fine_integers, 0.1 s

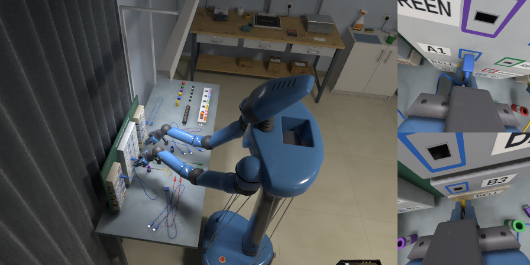R 746 -367 83, 68 0 -74, -1 -100 0, 11. L 745 -112 147, 70 0 -71, 0 -100 0, 11. Base. Camera 240 1045 1686, 6 -70 -71, -99 -14 5
74579,-36697,8347,29243,-108,11417,1105,74481,-11164,14702,-29041,20,-11921,1146,0,0,0

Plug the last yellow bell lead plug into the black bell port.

75678,-36735,8293,29137,-118,11721,0,75792,-11182,14655,-28942,57,-12206,0,23,-1,2
